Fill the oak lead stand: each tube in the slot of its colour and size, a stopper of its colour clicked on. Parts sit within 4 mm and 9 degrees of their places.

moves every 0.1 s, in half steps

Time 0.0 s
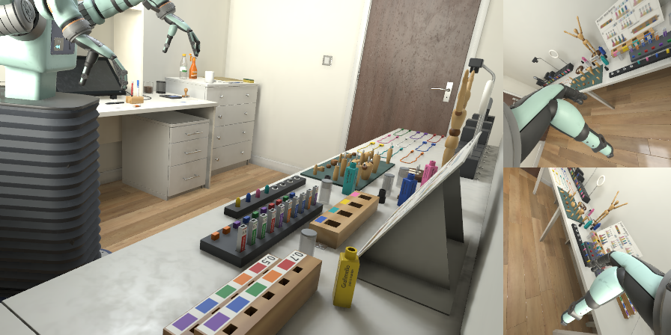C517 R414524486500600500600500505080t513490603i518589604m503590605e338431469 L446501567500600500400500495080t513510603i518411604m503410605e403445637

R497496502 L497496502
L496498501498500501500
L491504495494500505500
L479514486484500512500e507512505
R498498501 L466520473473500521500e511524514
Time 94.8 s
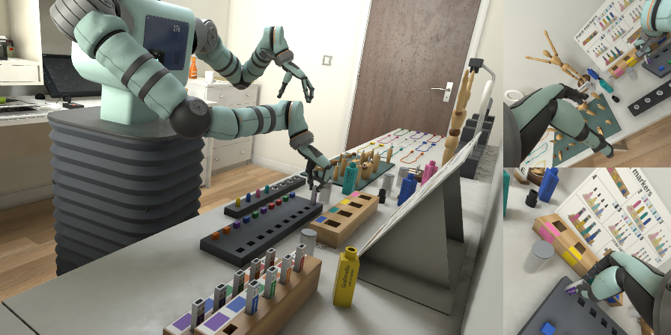C517 R554577483500600500582500443000t513530604i514547605m506537556e473533452 L541528558500600500409500541080t513510603i518411604m503410605e495520628

hold
Rm500500498
hold
hold
R499488498m500501498
R499478498
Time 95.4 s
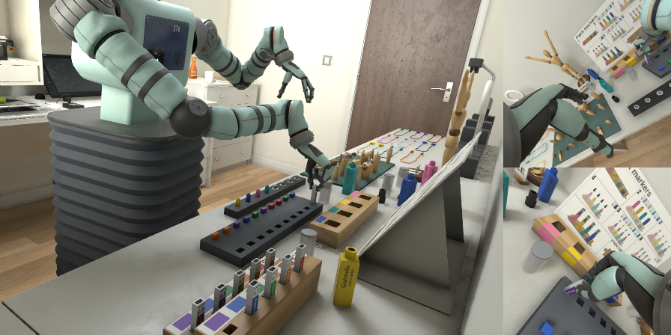C517 R554576482500600500582501443000t513530604i514547605m506538553e473533452 L541528558500600500409500541080t513510603i518411604m503410605e495520628

R496464498
R495454494
R484456464e495500468
R474464431e480510442
R466472409498502501500e469516432
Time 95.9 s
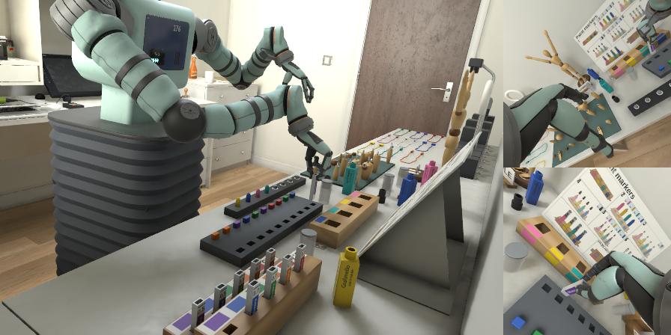C517 R550566472500600500582500443000t513530604i514547605m506538552e471534444 L541528558500600500409500541080t513510603i518411604m503410605e495520628

R463478402e463516430
R462480400e458512431
R462482400e457506432
R463482402e457500432
R463482402497502500500e456496435
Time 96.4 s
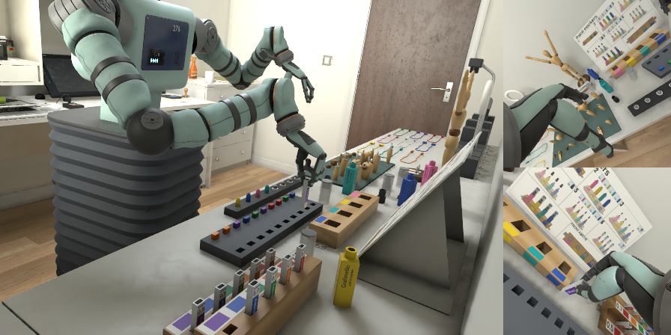C517 R540561445500600500582500442000t513530604i514547605m506538552e459536425 L541528558500600500409500541080t513510603i518411604m503410605e495521628

R463480402e453492438
R462480400e452488439
R463482402
R463482402
R463480402
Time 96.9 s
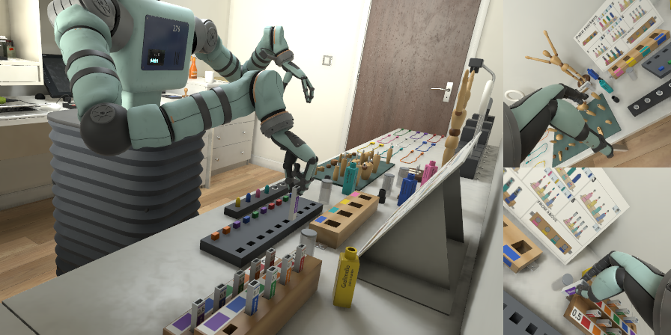C517 R530557418500600499581500442000t513530604i514547605m506538552e444533409 L541528558500600500409500541080t513510603i518411604m503410605e495521628

R463480402
R463482402498502501500
R463482402
R463482402
R463480402497502500500
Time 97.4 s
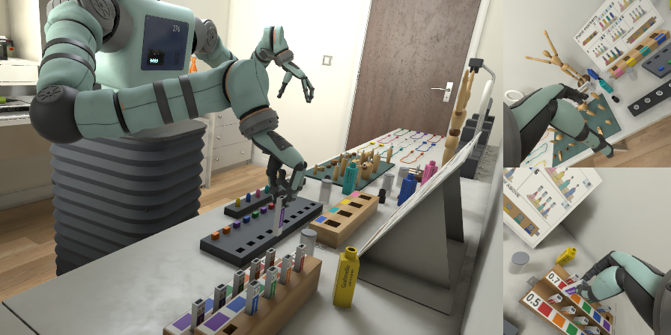C517 R520552391499600499581500441000t513530604i514547605m506538552e430526397 L541528558500600500409500541080t513510603i518411604m503410605e495521628

R464480403
R464480403
R464480403
R464482403
R463486402t502511497
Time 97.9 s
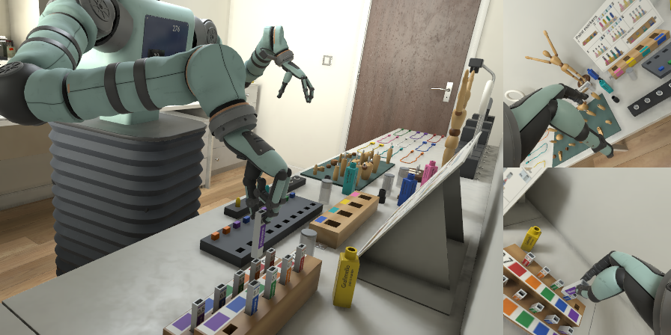C517 R510548364499600498581499441000t513530604i514547605m506538552e421519391 L541528558500600500409500541080t513510603i518411604m503410605e495521628

R463494405497502500500
R468522418
R475550436
R486560463
R494556489
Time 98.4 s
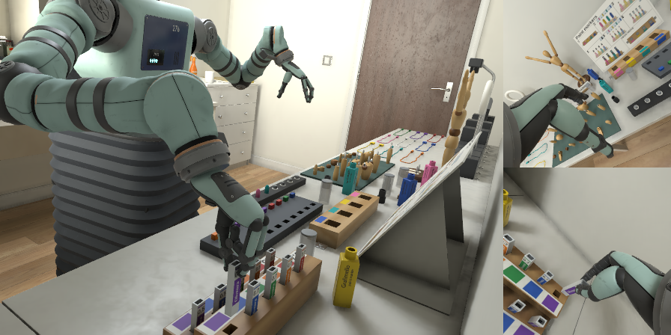C517 R504558347499600497580499440000t513530604i514548605m506538552e418519391 L541528558500600500409500541080t513510603i518411604m503410605e495521628

R500536503
R498516504
hold
hold
hold
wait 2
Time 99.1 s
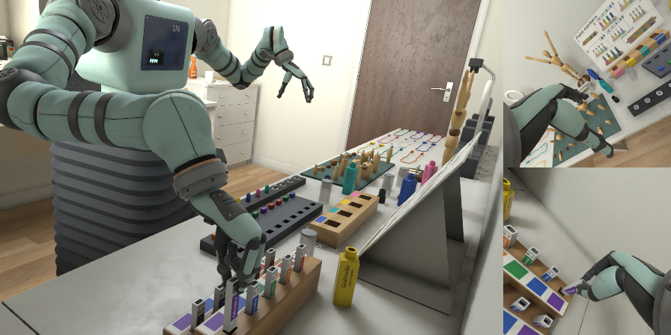C517 R504562347499600497580499440000t513530604i514548605m506538552e418521392 L541528558500600500409500541080t513510603i518411604m503410605e495521628

R501498504
hold
hold
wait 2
R497500502
R498502504
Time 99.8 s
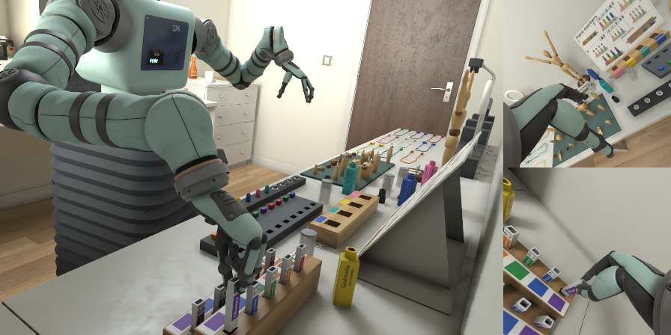C517 R504563347499600497580499440000t513530604i514548605m506538552e418521392 L541528558500600500409500541080t513510603i518411604m503410605e495521628

R498504504
R498504501
R498504501
R498502501
hold
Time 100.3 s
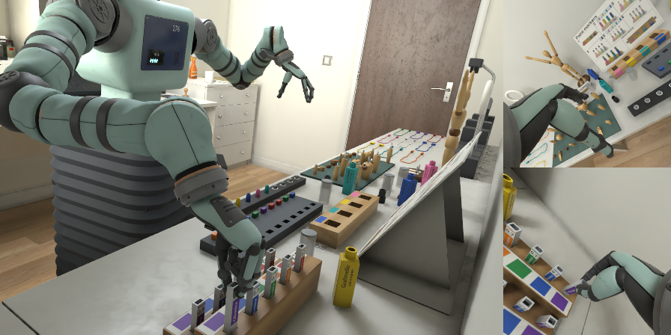C517 R504565348499600497580499440000t513530604i514548605m506538552e418522393 L541528558500600500409500541080t513510603i518411604m503410605e495521628

hold
hold
R498504501503500500500
R499514498506500501500
R500518497506498501500
